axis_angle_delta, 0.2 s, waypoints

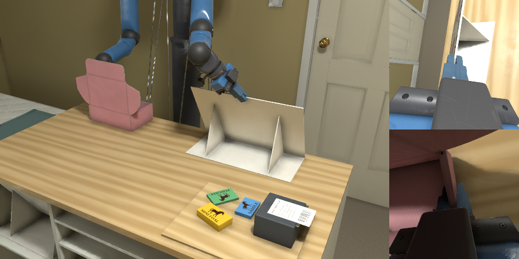R 463 -122 42, 26 0 -97, 2 -100 1, 13. L 516 624 261, -41 57 -71, 87 1 -49, 3. Base. Camera 1669 1103 737, -78 -45 -44, -51 86 0

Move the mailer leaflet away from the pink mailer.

right position: 0.0 0.1 0.0; rotation: 1.00 -0.05 -0.01 0.2; gripper: 0.0
left position: 0.0 0.0 0.5; rotation: -0.66 -0.36 -0.66 0.3; gripper: 0.0
base: 0.0 0.0 0.0
